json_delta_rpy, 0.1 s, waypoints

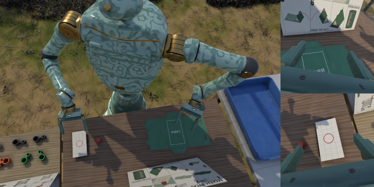R 402 -189 928, 59 26 -76, 41 -91 0, 110. L 230 398 948, 85 -19 -49, -11 -98 18, 91. Base. Camera 648 188 1972, -48 -7 -88, -23 97 5

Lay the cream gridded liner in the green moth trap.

{"right": {"position": {"x": 5.2, "y": 2.4, "z": -9.3}, "rotation": {"roll": 0.6, "pitch": -0.1, "yaw": -0.1}, "grip": 0.98}, "left": {"position": {"x": 16.7, "y": -53.3, "z": -8.0}, "rotation": {"roll": 2.3, "pitch": 2.0, "yaw": -4.9}, "grip": 0.80}, "base": {"forward": 0.1, "left": 0.4, "turn_left": 0.0}}
